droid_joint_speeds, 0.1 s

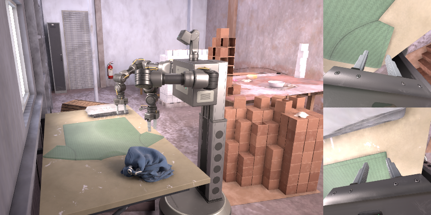R joints 95 60 -116 97 -68 0 32, 476 -467 857, 0 0 -100, -100 -8 0, 50. L joints 94 -8 -113 115 -67 -6 -21, 339 -11 857, 0 0 -100, -80 -60 0, 50. Torso joints 737. Base. Camera 785 1553 1467, -30 -91 -27, -95 31 0

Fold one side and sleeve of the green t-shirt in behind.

[-0.19, -0.04, -0.04, -0.09, 0.20, -0.08, -0.05, 0.55, -0.11, 0.02, -0.25, -0.06, 0.25, -0.22, -0.11, 0.55, -0.005, 0.000, 0.000, 0.00]
